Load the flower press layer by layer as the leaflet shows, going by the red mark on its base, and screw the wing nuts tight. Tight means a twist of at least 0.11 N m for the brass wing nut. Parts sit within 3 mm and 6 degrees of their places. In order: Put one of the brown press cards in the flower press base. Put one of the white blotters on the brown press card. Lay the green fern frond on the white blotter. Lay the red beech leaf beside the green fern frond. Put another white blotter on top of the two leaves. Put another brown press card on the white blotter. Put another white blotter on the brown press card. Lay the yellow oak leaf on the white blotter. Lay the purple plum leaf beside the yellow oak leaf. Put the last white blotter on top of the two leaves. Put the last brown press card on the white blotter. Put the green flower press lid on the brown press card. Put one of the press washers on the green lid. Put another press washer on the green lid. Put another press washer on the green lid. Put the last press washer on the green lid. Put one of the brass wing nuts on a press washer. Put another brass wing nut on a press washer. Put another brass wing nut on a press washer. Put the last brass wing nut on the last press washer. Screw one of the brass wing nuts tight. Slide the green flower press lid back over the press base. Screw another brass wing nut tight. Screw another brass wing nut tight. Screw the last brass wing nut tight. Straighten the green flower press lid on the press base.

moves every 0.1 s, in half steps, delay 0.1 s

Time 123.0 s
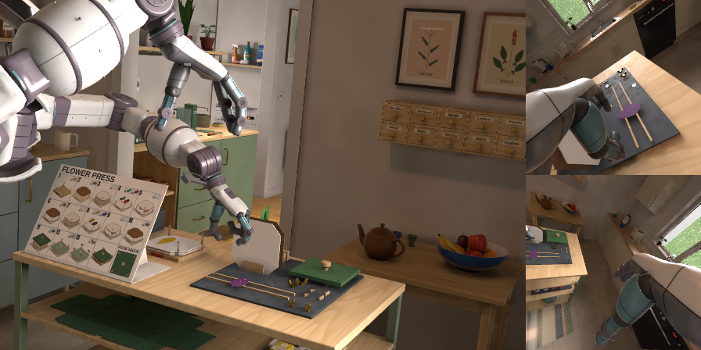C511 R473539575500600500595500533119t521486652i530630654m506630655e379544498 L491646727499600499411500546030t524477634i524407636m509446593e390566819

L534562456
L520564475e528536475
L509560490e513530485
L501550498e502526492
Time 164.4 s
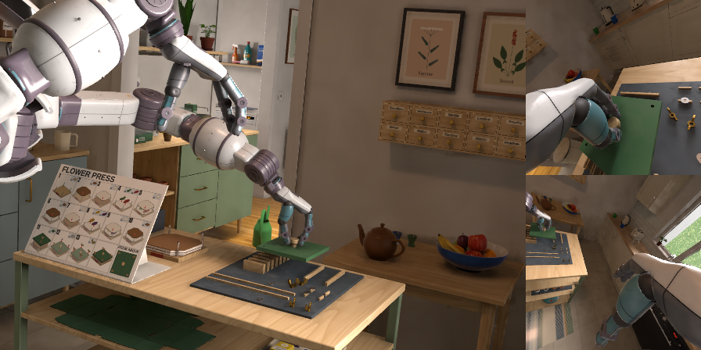C511 R473539575500600500595500533119t521486652i530630654m506630655e379544498 L529643764501600500403501474019t521465653i534426655m508425654e407556807

L403486538e421484564
L403488540e418486559
L403488540e415488554
L405484541499502502500e412488551
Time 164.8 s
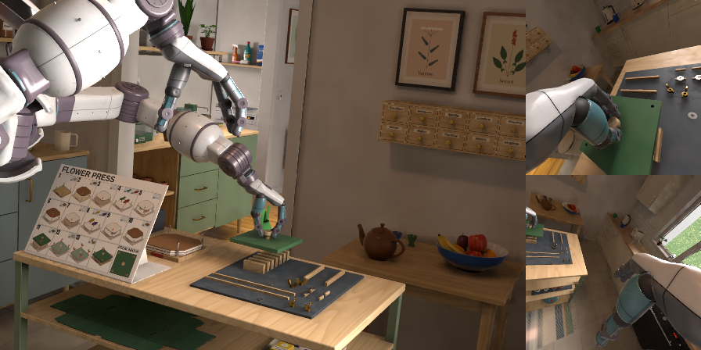C511 R473539575501600500595499533119t521486652i530630654m506630655e378544498 L508640772501600499403501475019t521465653i534426655m508425654e388553820

L403488538e411490547
L403490538e408494544
L405484539e405492539
L403488540e400496535
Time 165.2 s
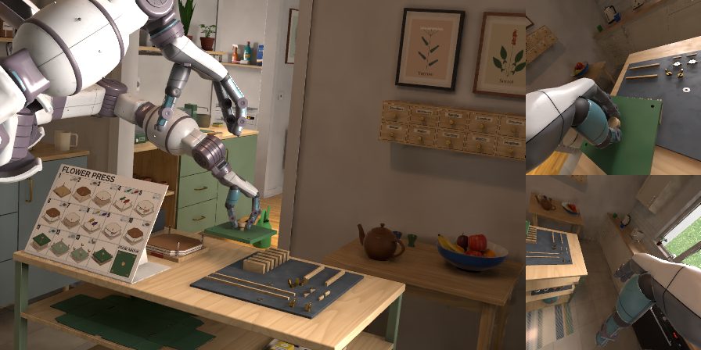C511 R473539575500600500595500533119t521486652i530630654m506630655e379545498 L490638779501600499403501475019t521465653i534426655m508425654e368551830

L403486540e397498530
L403488540e395500525
L405490541501502502500t505473491i497516494m500511495e394502521
L410494538e397504516
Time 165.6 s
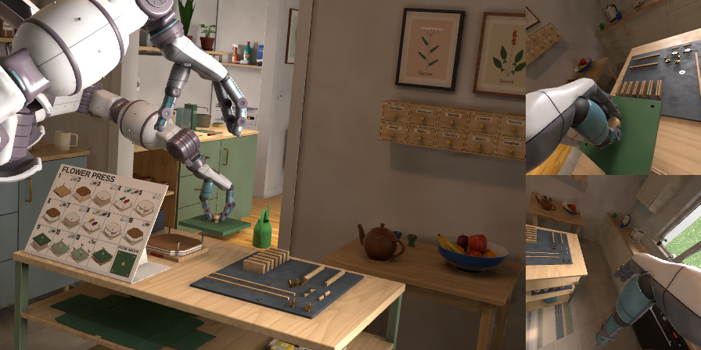C511 R473539575501600500595499533119t521486652i530630654m506630655e378544498 L469635787501600500403501476019t521465653i534426655m508425654e345552835

L415500535e401508510
L426508530e413510506
L443518525e435512502
L465536513e471512500
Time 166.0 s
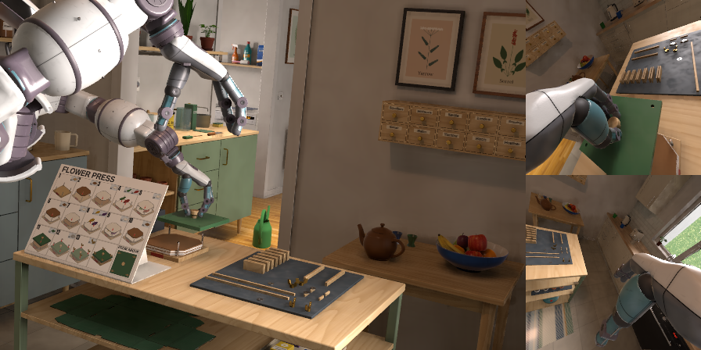C511 R472539575501600500595499533119t521486652i530630654m506630655e379544498 L453637793501600500403501476019t521465653i534426655m509425654e326554836

L488540505e496508501
L501526502
hold
hold
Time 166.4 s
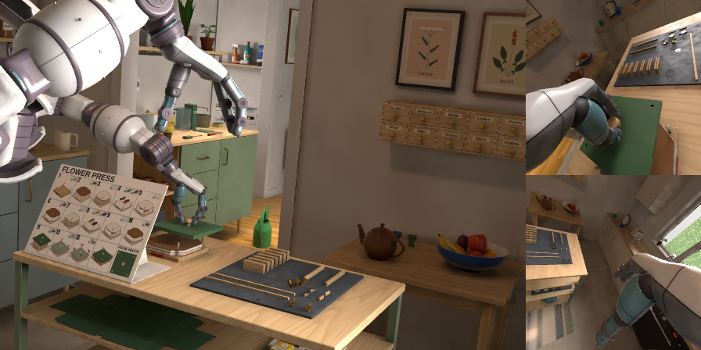C511 R473539575500600500595500533119t521486652i530630654m506630655e379545498 L451643794500600500403500476019t521465653i534426655m509425654e326555836

hold
L498498499
hold
hold
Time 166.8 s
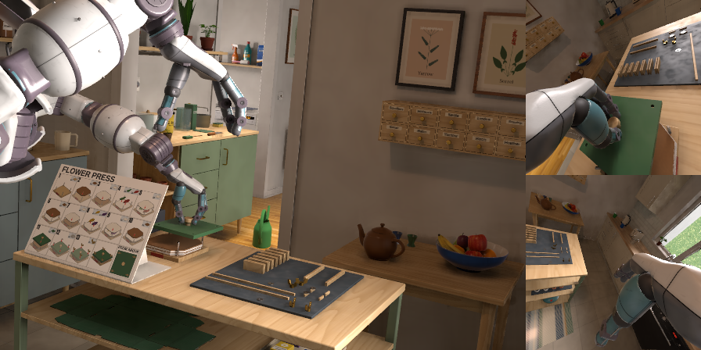C511 R473539575501600500595500533119t521486652i530630654m506630655e379545498 L451643794500600500403500476019t521465653i534426655m509425654e326555836

L483500495
L465502490499498498500
L458504488499498496500
L458504488
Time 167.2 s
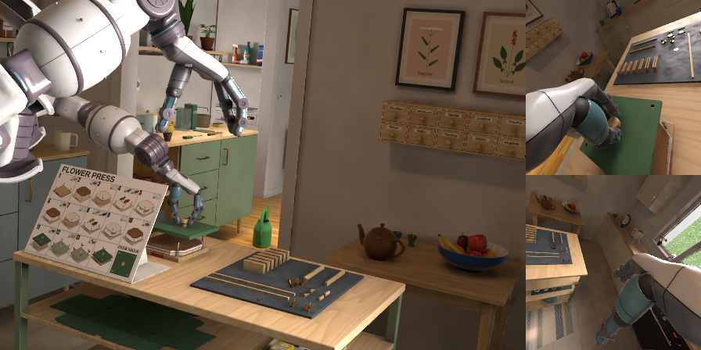C511 R473539575500600500595500533119t521486652i530630654m506630655e379545498 L445643792502600499403502475019t521465653i534426655m509425654e320556836

L465506490
L479508494500498500500
L490510497
L498510499500500500500i496517493
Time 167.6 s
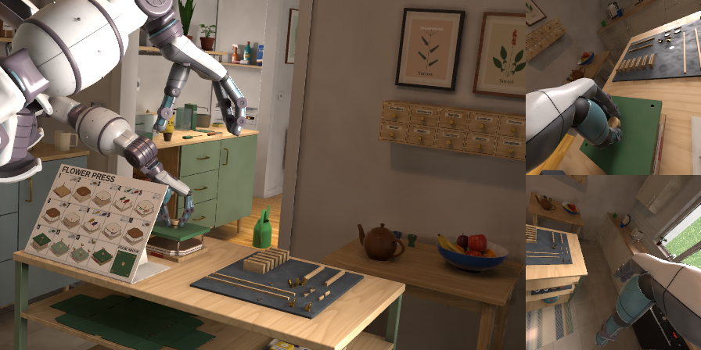C511 R473539575500600500595500533119t521486652i530630654m506630655e379545498 L440646790502600500403502474019t521465653i534426655m509425654e315558836

L500510500
L500508500
L498504499
hold
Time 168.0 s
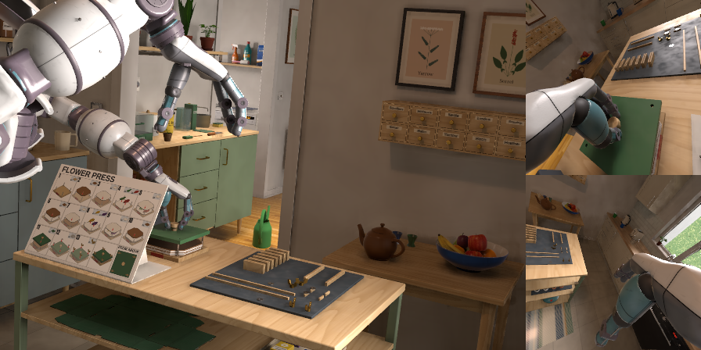C511 R473539575500600500595500533119t521486652i530630654m506630655e379545498 L440647790502600500403502475019t521465653i534426655m509425654e316558836

hold
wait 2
L500510500
L500522500
L500528500
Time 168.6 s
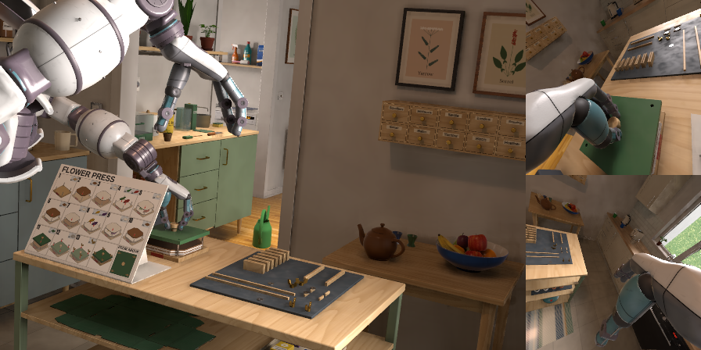C511 R473539575500600500595500533119t521486652i530630654m506630655e379545498 L440649790502600500403502475019t521465653i534426655m509425654e316559836

L500524500
L500514500
hold
hold
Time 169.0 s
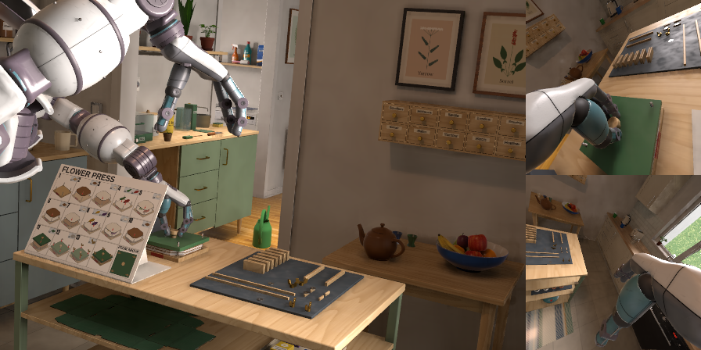C511 R473539575500600500595500533119t521486652i530630654m506630655e379545498 L440653791502600500403502474019t521465653i534426655m509425654e318559836

hold
L498500499t503480495i498512496m500507497
Lt501494499i499504499m500502499
Lt500501500i500499500m500499500
hold
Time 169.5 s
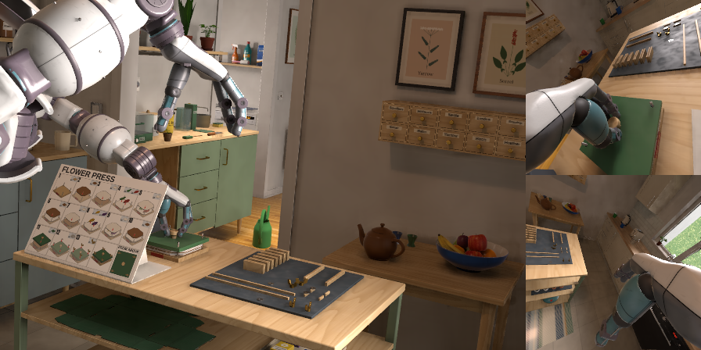C511 R473539575500600500595500533119t521486652i530630654m506630655e379545498 L440653791502600500403502474021t521466653i534425655m509424654e318559836

Li500499500m500499500
Lt500500499
Lt500503500i500497500m500497500
Lt500506499i500490499m500491499
Lt500508500i499487499m500488500
Lt500504500i499491499m500492500
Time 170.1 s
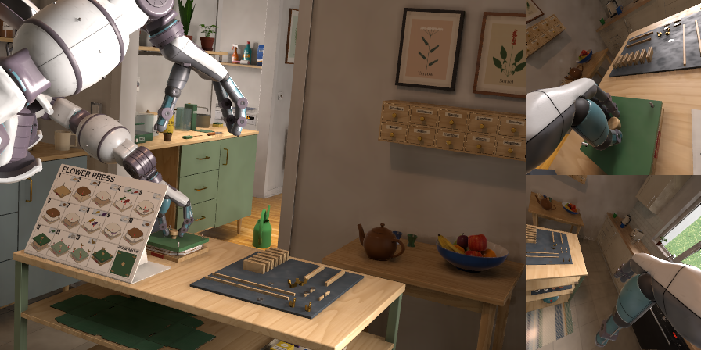C511 R473539575500600500595500533119t521486652i530630654m506630655e379545498 L440653790502600500403502474032t521471653i534418655m509418654e317559836

Lt500500501i500497500
Lt500497500
L500494500m500501500
L500474500
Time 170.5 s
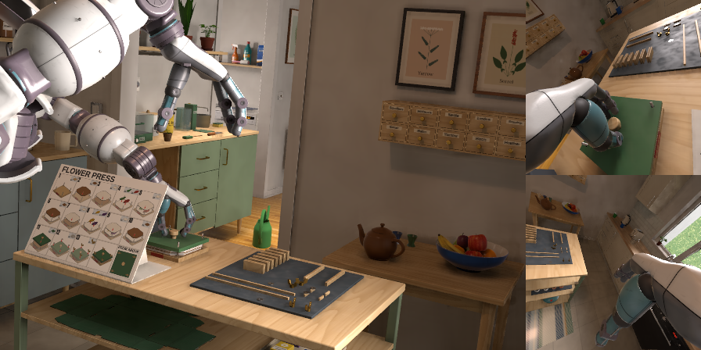C511 R473539575500600500595500533119t521486652i530630654m506630655e379545498 L440652790502600500403502474039t521472653i534412655m509412654e317559836

L500458500
L500468500
hold
hold
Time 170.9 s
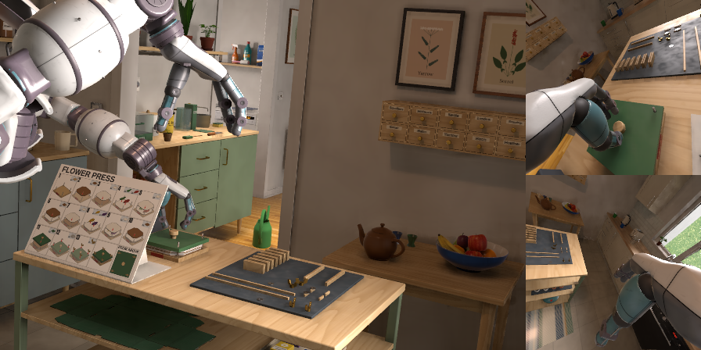C511 R472539575500600500595500533119t521486652i530630654m506630655e379545498 L440647790503600500403502474038t521471653i534413655m509413654e315558836

hold
hold
hold
Lt500502501i499497501m500501500
Lt500511502i497486502m499512493
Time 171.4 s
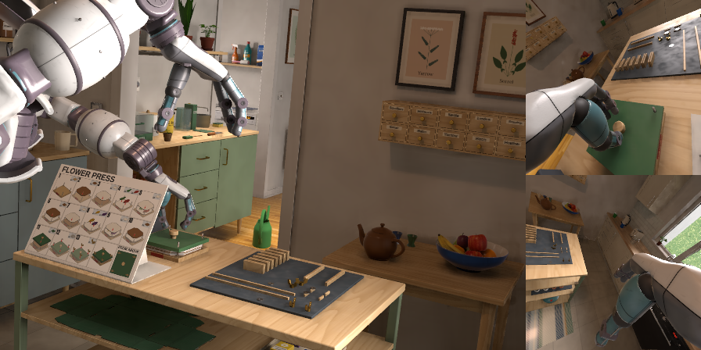C511 R473539575500600500595500533119t521486652i530630654m506630655e379545498 L440647790502600500403502474038t521471653i534412655m509413654e315558836

Lt500523502i496471502m498527472
Lt500534499i492469499m499528454
Lt501529498i492476497m500517452
Lt501520497i493484496m501507467
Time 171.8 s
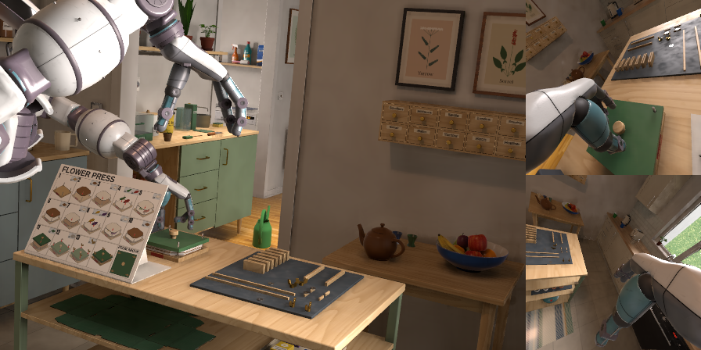C511 R473539575500600500595500533119t521486652i530630654m506630655e379545498 L440647790502600500403502474071t521503654i526379655m507443610e315558836

Lt500511498i495491498m501503487
Lm501502493
L502500499t500499500i499500500
L527502487500504500500t500491501i500504501m500500497e537490502
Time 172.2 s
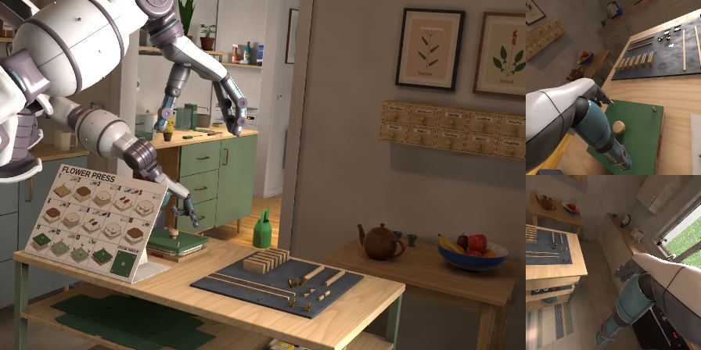C511 R473539575500600500595500533119t521486652i530630654m506630655e379545498 L440647790502600500403502474084t521513652i521371653m509446594e316558836

L567502472500508500500t500488501i500506502
L595502461500510500500t500488500i500509501
L601508455499512502500t500489500i500510501
L601504455500512500500t500489500i500511500e615492490
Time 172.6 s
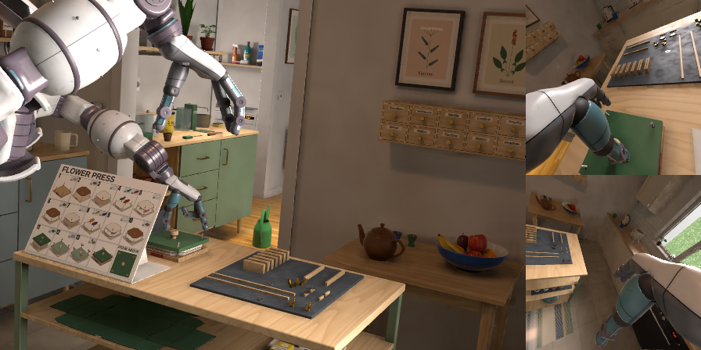C511 R472539575500600500595500533119t521486652i530630654m506630655e379544498 L455648784502600499402502480067t522500653i522379655m508446593e337557836

L598502456501510498500t500490500i500510500e613490483
L595502455501510498500t500490496i499510500e609494478
L595502453500512500500t502489488i500511496
L594506449500512500500t502489484i501511491
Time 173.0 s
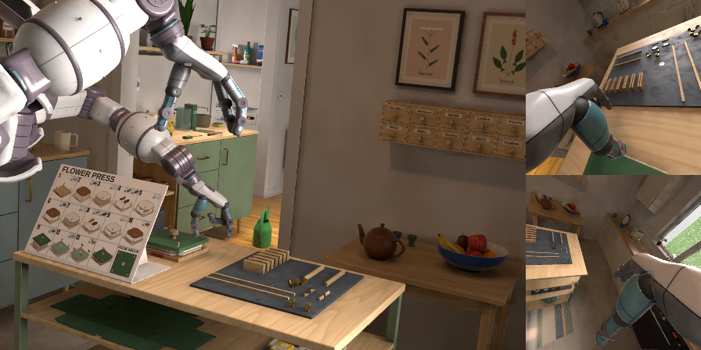C511 R472539575501600500595500533119t521486652i530630654m506630655e379544498 L479649774501600499400501490044t522485649i521395654m508446593e362555832

L593504446501512498500t502493486i502510486
L588504441501512498500t501494490i503509484e595498461
L585502437501510498500t500493495i502509489e595496455
L582502434500510500500t500493497i502509494e589500451
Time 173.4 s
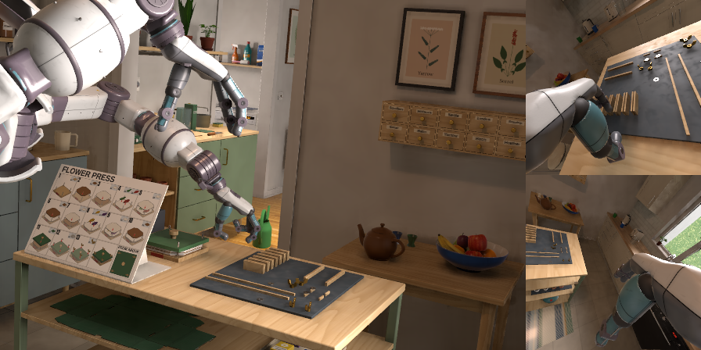C511 R473539575500600500595500533119t521486652i530630654m506630655e379544498 L496650763501600499400501498029t524476635i524407638m508446593e383555823

L581502430500512500500t500493499i501509499e586504448
L576506424501512498500t500494500i501505500e583506445
L573506421501510498500t500503502i500501500e580508442
L569502420501510498500t500498499i501507498m500500497e574506438
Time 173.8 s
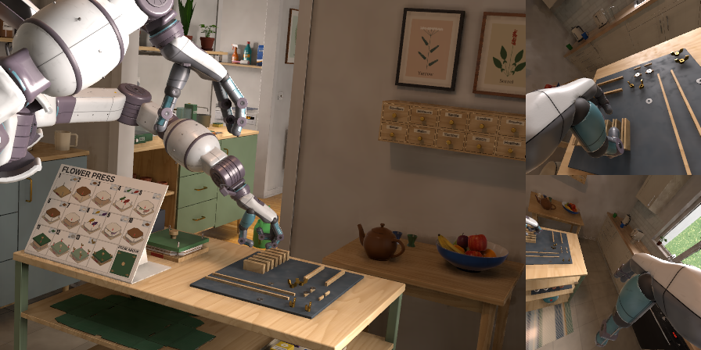C511 R473539575500600500595500533119t521486652i530630654m506630655e379544498 L516651745500600499400500507017t524469634i526416635m508446593e402556811

L564506417500512500500t500501500i500501500m500500501e571508435
L565506415501512498500t500496499m500500501e568510432
L563508414501512498500t500495499i500502499m500500499e566514430
L560510417500510500500t500498500i500499500m500499500e560516430
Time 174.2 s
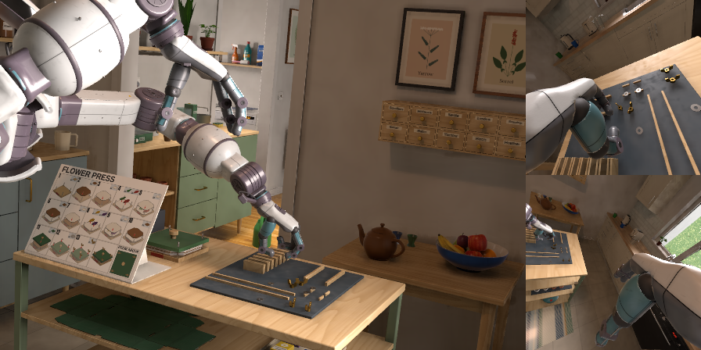C511 R472539575500600500595500533119t521486652i530630654m506630655e379544498 L529652729500600500401500515016t524468633i526418635m508446593e418557796

L559512421500510500500m500500501e556518429
L552518430499510498500m500500501e547520433
L543526440499508498500
L528534462501506498500
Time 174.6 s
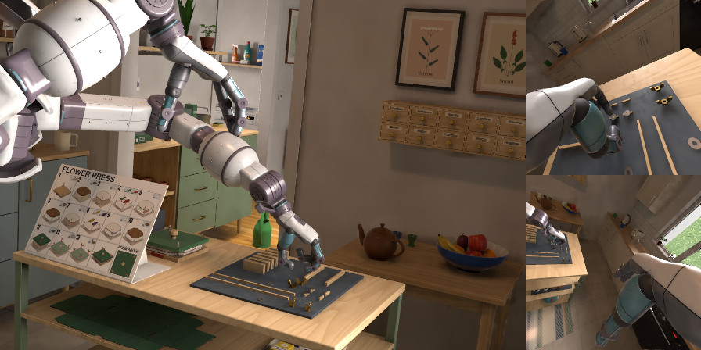C511 R473539575500600500595500533119t521486652i530630654m506630655e379544498 L541656713499600499403499523014t524466633i526418635m508446593e429562781

L511546484
L502536499
L499516502
hold
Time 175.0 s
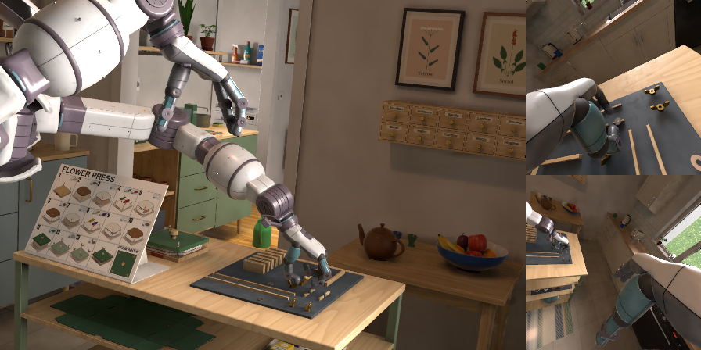C511 R473539575500600500595500533119t521486652i530630654m506630655e379544498 L544663710500600500403500525015t524467633i526417635m508446593e431567777

hold
hold
hold
hold
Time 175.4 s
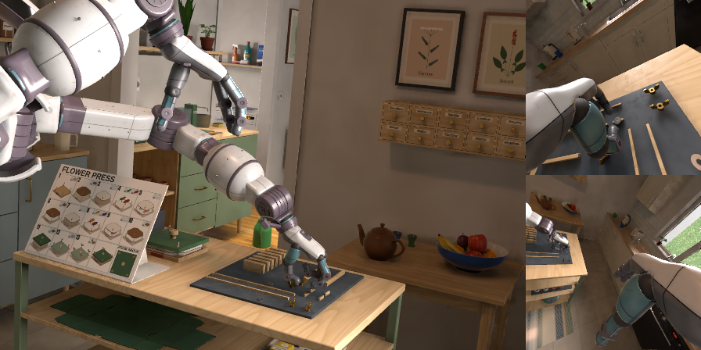C511 R472539575501600500595500533119t521486652i530630654m506630655e379544498 L544663710500600500403500525015t524467633i526417635m508446593e431567778

hold
L506506495
L511512491
L509516492
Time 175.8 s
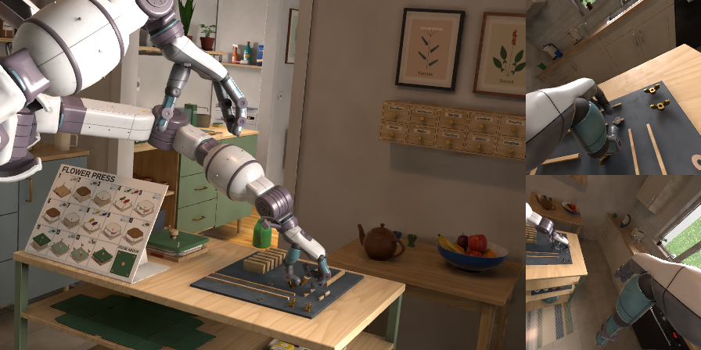C511 R472539575501600500595500533119t521486652i530630654m506630655e379544498 L545664709500600500403500525015t524467633i526417635m508446593e432568776

L506516495
L502518499e504506493
L500518500e504504495
hold
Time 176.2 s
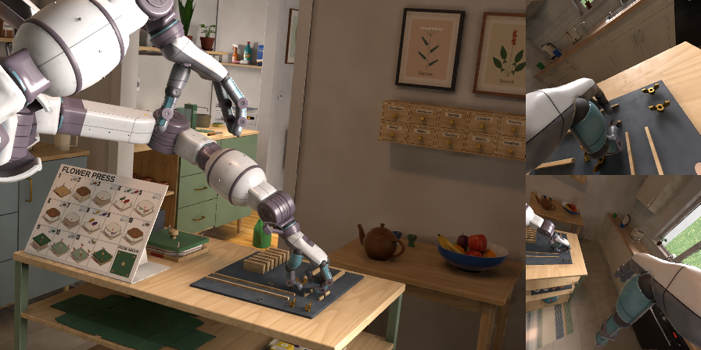C511 R473539575500600500595500533119t521486652i530630654m506630655e379544498 L546668708500600500403500525015t524467633i526417635m508446593e433570774

L500502500
hold
hold
Lt500498500i500501500
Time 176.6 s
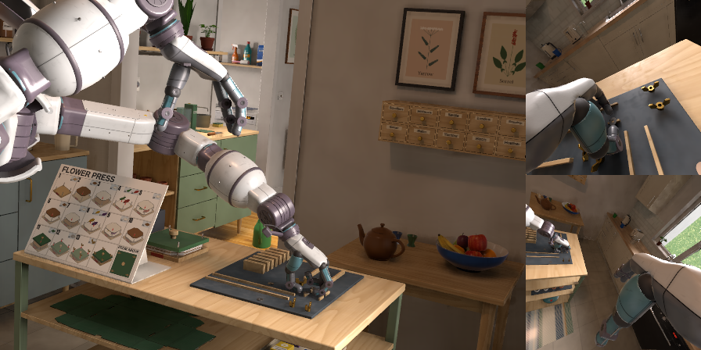C511 R473539575500600500595500533119t521486652i530630654m506630655e379544498 L546668708500600500403500524015t524467633i526417635m508446593e432570774

Lt500495500i500504500
hold
Li500504500
Li500505500
Lt500499500
